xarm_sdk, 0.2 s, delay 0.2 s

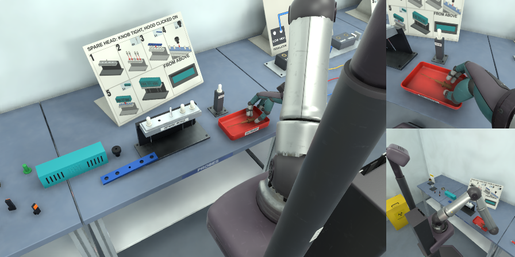R 444 -228 889, 1 50 -87, 100 -1 0, 27, tips 15 26 124, 24 68 126, 7 68 125, -10 40 66, -22 39 59. Base. Camera -160 380 1657, 61 -35 -71, -49 -87 1
arm.set_servo_cartesian([443.6, -227.6, 889.4, -180.0, -30.1, 89.3])
arm.set_gripper_position(239)
arm.move_thumb(14.9, 25.8, 124.5)
arm.move_index(23.8, 68.1, 125.6)
arm.move_middle(6.5, 67.5, 125.4)
arm.move_ring(-9.7, 40.2, 65.8)
arm.move_little(-21.7, 39.1, 59.4)
base.move(0.0, 0.0, 0.0)

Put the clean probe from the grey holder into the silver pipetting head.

arm.set_servo_cartesian([452.9, -222.2, 944.7, -180.1, -27.1, 88.0])
arm.move_index(24.0, 67.3, 125.8)
arm.move_middle(6.5, 66.9, 125.4)
arm.move_ring(-9.7, 40.2, 65.9)
arm.move_little(-21.6, 39.1, 59.5)
